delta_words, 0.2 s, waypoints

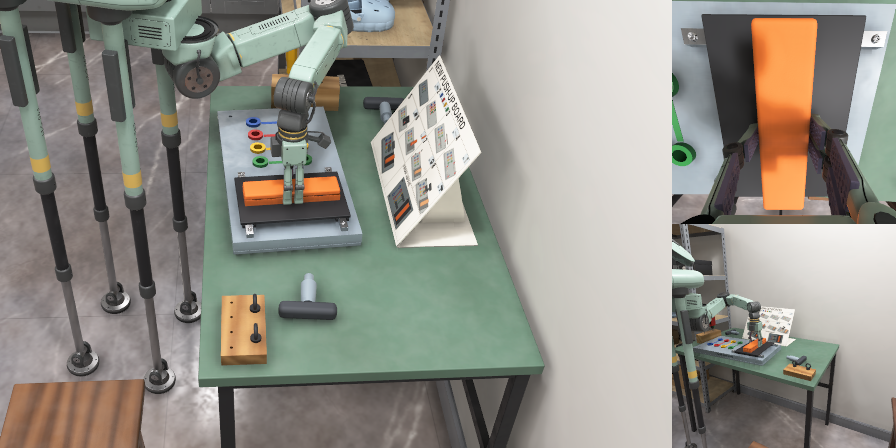R -35 1115 1452, 0 100 0, 18 0 -98, 58. Base. Camera 1197, 4 64 77, 100 -6 0

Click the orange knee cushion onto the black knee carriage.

R up 2 tipaway 0 open 12
